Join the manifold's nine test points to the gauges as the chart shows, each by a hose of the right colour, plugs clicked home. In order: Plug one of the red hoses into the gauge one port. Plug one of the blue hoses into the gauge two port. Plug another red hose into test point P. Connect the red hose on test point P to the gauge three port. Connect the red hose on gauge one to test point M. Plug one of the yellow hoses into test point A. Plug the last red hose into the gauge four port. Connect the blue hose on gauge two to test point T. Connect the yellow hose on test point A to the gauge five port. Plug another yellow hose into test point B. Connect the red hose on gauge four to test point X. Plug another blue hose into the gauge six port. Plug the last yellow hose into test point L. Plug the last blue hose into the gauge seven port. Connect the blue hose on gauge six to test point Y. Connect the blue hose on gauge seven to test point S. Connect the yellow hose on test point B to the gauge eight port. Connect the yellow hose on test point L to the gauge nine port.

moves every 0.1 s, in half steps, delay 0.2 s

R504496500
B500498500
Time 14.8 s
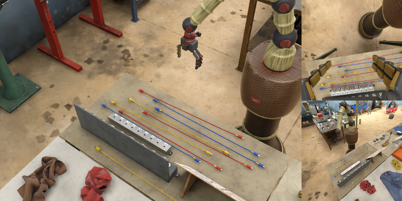C550 R541876638500600500573500432132e611730628

B501492500
B502485500
B503478500
B504470500
B505463500
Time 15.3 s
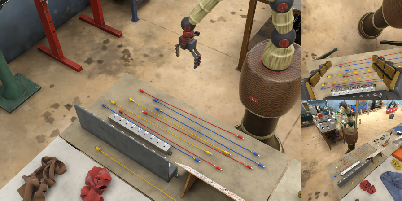C550 R538876640500600500573500432132e608730630

B506458500
B507453500
B507448500
B507444500
B508441500
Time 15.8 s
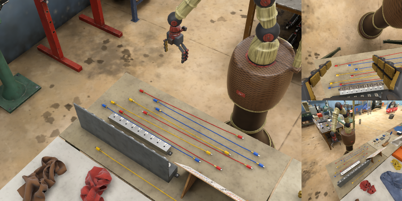C550 R519876653500600500573500432132e591730642

B508439499
B508439499
B509440500
B508441500
B508442500
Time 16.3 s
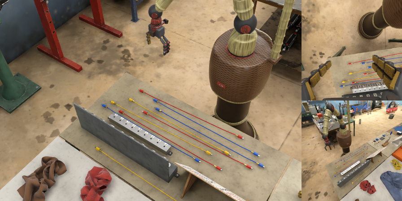C550 R492876673500600500573500432132e565730661

B508445500
B507450500
B506455500
B505460500
B504467500
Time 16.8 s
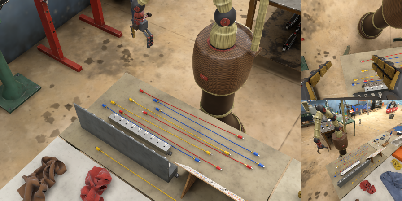C550 R468876690500600500573500432132e540730679

B504474500
B503481500
B501488500
hold
hold
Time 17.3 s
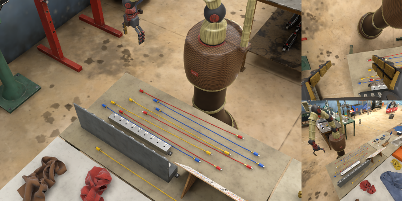C550 R456876699500600500573500432132e527730689

hold
hold
hold
hold
hold
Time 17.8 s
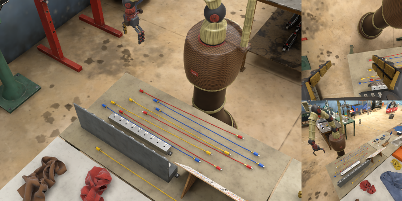C550 R456876699500600500573500432132e525730690

hold
hold
R504500500
R502512500e494520500
R502528500e496534500
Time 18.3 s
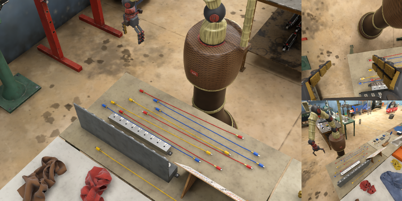C550 R455876699500600500573500432132e525730690

R504540500e494544500
R502546500e490548502
R504546500e490548502
R504540500e494544500
R502534500e496542500
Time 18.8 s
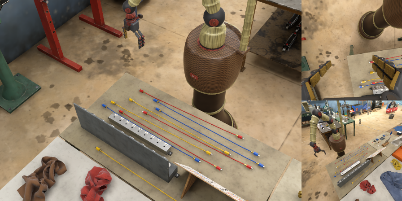C550 R455887699501600500573499432132e524739690

R504534500e496542500
R504532500e498540500
R502534500e496542500
R502536500e496542500
R502536500e496542500
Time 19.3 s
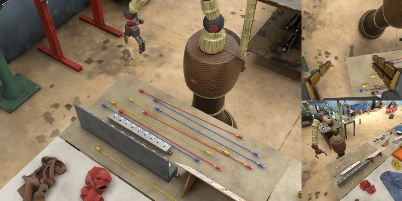C550 R455898699500600500573500432132e524750690

R504528500e500538500
R504514500e504528498
hold
hold
R502498500
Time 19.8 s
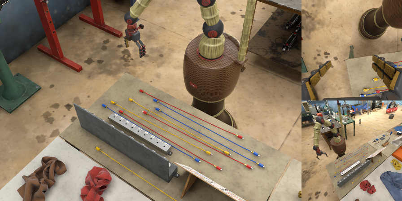C550 R455906699500600500573500432132e525759690

hold
hold
R518498480500496500460
R537498459500490500460
R558498435500484502460
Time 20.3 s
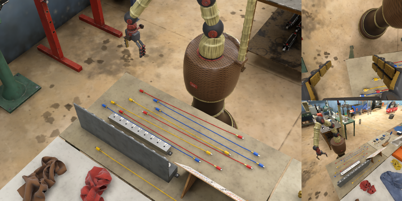C550 R456906699500600500574500432132e525759690

R570498420500480502500
R578498410498476500500
R580500406496474500460
R580502406496476500460
R580502406496476498460
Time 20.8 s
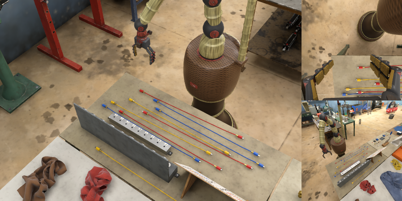C550 R473906679499600500584501446118e535754681

R582502404496474498460
R582502402496474500460
R582500404496476500460
R580500404494476498460
R580502404494474498461
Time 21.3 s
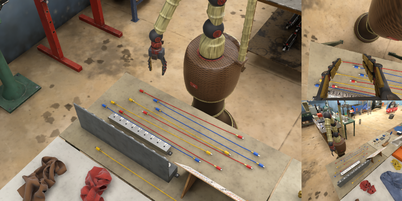C550 R495907653498600499595502468072e548751672

R578504404494474498500
R580504404494474498500
R578502404494476498500
R578500404494476498500
R578502402494476498500
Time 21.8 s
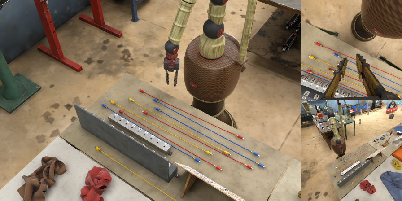C550 R517909627498600497600501491028e557750663

R578502402494476498500
R578502404496474496500
R578502404496474496500
R578502402494476496500
R578502404494476496500
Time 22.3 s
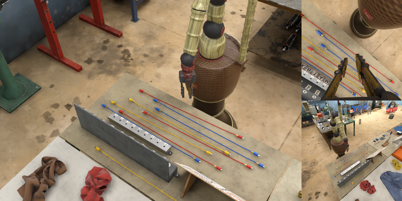C550 R539910600499600496599501514028e564751652

R578500404496476496500
R576500402496476496500
R576502402496476496500
R578502402496476496500
R578502404496478496500
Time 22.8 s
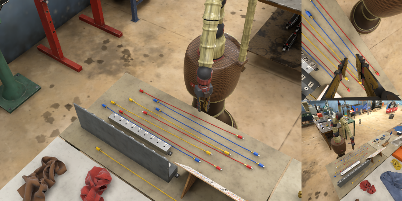C550 R560911574502600494593501536028e571755637

R576500402496478498500
R576500402496476498500
R578502402496476496500
R578504404496478496500
R576502402496478498500
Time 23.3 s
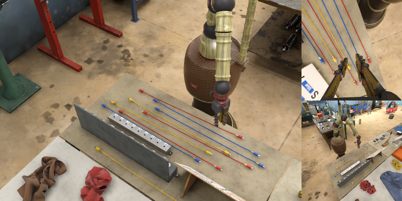C550 R582913547504600494583500555028e580763621

R576504402498478498500
R576506402498478498500
R576510404496480498500
R576512404496480498500
R576518406498480498500
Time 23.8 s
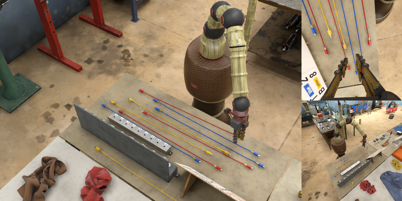C550 R604915521506600494570500571028e590775605

R570528412498482498500
R560538423496484498500
R541542449496488498500
R521540474
R506522490496498498500
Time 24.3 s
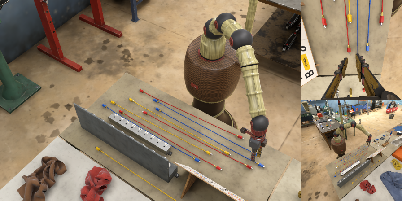C550 R623923498508600495557500582028e600794589

hold
hold
hold
R500498502
hold
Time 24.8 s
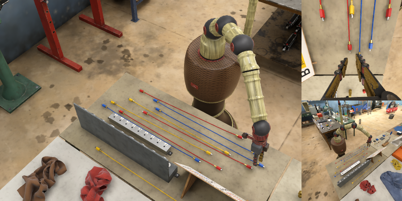C550 R625927495509599494556500583028e601800586

hold
R498494504
hold
R500494504
hold
hold
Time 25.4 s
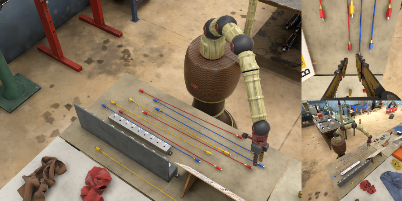C550 R625928495509599494556500583028e601800586

R486510510
R472524517
R463532521
R465534521500500500500
R469540521
R474540517
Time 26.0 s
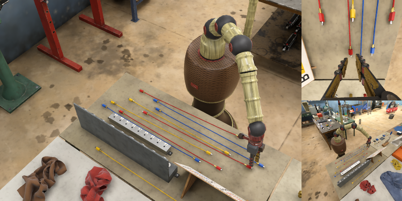C550 R620932498509599494556500583028e599801586

R484534512
R494524506500500500500
R500516504
R502510504
R502504504
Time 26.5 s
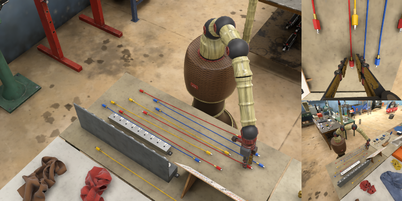C550 R614943500509599494556500583028e596805584

R500498502
hold
hold
R500498502500500500472
hold
hold
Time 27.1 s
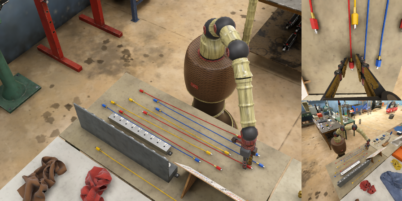C550 R614945501509599495556500583028e596807583

hold
hold
hold
hold
hold
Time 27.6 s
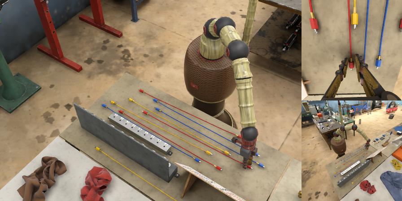C550 R614945501509600495556499583020e596807583

hold
hold
R498482504498502500500
R498458504498504500500
R492432510500518500500
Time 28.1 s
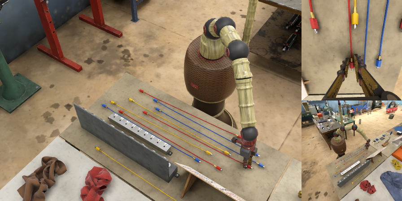C550 R614945501509599495556499583017e596807583

R482414518502538500500
R469414527502556502500
R461428533502568502500
R459446535504576502500
R457460535506580502500
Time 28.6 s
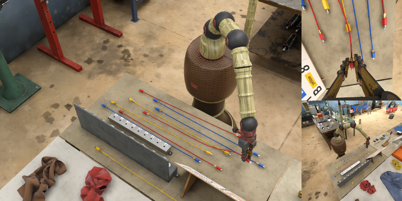C550 R610928504507599492576500565017e594793591

R455468535508580500500
R455474537508580500500
R453476537508580500500
R449478537510578498500
R447480539510578496500
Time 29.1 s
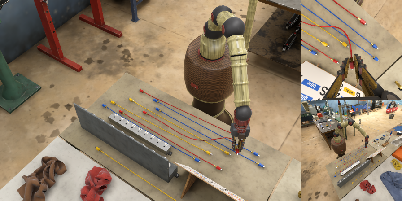C550 R598918513501600494600499496017e590782598

R443482539512578494500
R441484539512576492500
R439486537512576488500
R435486536510574484500
R431488538510572482500
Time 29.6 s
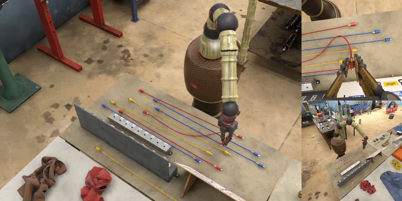C550 R583914522504600503571500429017e581778601

R429488534509570478500
R429488532505570476500
R427488528501568474500
R425488524499566472500
R426492520495564470500
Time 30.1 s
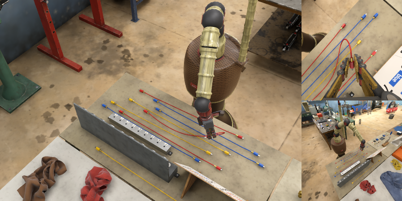C550 R564911531526597502509500400017e564775607

R426492512489564470500
R426492508485562470500
R428492504481560470500
R430494498477560469500
R430496492471558471500
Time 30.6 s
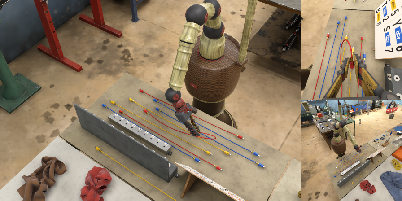C550 R543909534546585473450500413017e546774616

R432496484467556475500
R436498479464556479500
R439500471460556483500
R441504463458554485500
R445508451456552489500
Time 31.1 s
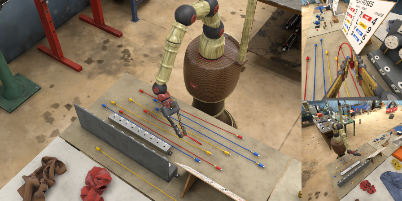C550 R524909530540559429413501452017e534781624

R450514435456552495500
R458522423460548499500
R470528413466540501500
R482530420476528501500
R491528438486516502500
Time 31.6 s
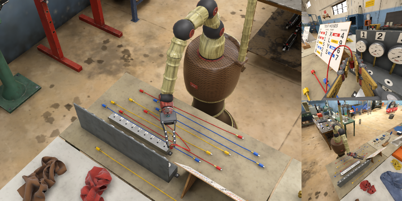C550 R508912514503523403400500497017e533801616

R499518464
R504504486498502502500
Re491504474
Re489502478
hold
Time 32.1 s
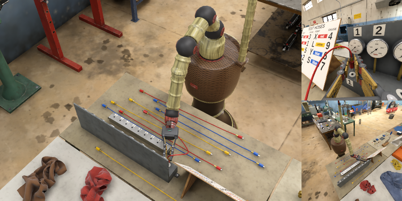C550 R505919499489511401401500511017e536816606

hold
hold
R500506506496500500500
R498516508
R498516506
